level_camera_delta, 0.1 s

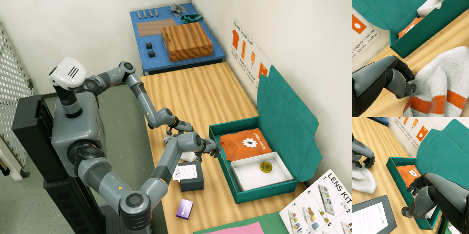R 70 1033 823, 0 100 0, 74 0 67, 45, tips 17 16 124, 26 77 125, 6 78 125, -15 78 121. L -15 1198 1076, 0 100 0, -98 0 -22, 13, tips 17 -33 122, 25 -61 123, 6 -65 124, -14 -61 121. Base. Camera 1214, -4 69 72, 100 6 0

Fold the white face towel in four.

R501501500500500500501t500499500i500500500m500500500r500500500 L498504500500500501506t500505501i500496501m500499501r500498500 B500500500
